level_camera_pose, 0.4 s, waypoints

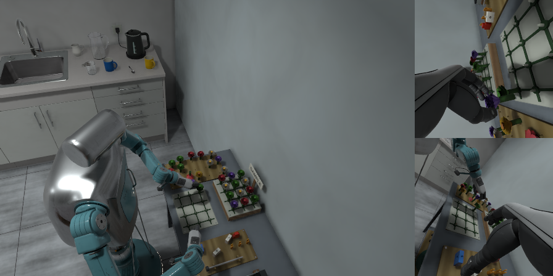R 16 1231 567, 3 97 26, 10 -26 96, 96, tips 15 -12 123, 21 106 124, 4 106 125. L -6 1303 949, 35 70 62, -89 5 46, 30, tips 15 -22 124, 21 -69 125, 5 -63 125. Base. Camera 1424, 5 70 71, 100 -6 0
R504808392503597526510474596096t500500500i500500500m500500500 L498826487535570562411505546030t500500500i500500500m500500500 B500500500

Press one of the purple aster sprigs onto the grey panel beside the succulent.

L496834485541565564415500553015t500496499i500502500m500501500
